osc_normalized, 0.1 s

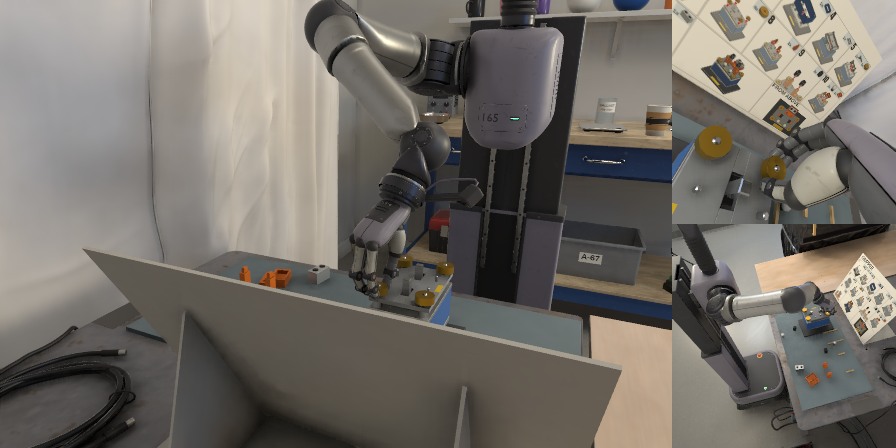R 542 -77 867, 0 -1 -100, 93 -37 0, 18, tips 11 24 104, 20 55 105, 5 54 105, -8 36 47. Base. Camera 1098 141 1146, -85 -43 -31, -45 89 0

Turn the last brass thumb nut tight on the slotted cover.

[0.002, 0.001, 0.000, 0.000, 0.000, -0.137, 0.97, 0.006, 0.023, -0.019, -0.003, -0.013, -0.006, 0.000, -0.009, -0.009, 0.000, 0.000, 0.000, 0.000, 0.000, 0.000]
